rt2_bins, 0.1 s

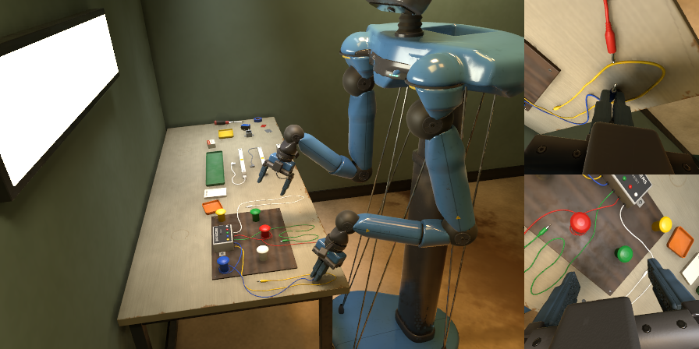R 417 -241 947, 43 -3 -90, 71 -60 36, 94. L 363 119 784, 45 -5 -89, -44 85 -27, 7. Base. Camera 695 1098 1706, -16 -87 -46, -97 22 -7

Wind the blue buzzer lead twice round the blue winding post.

0 128 128 128 128 128 128 0 128 128 128 128 128 128 255 128 128 128
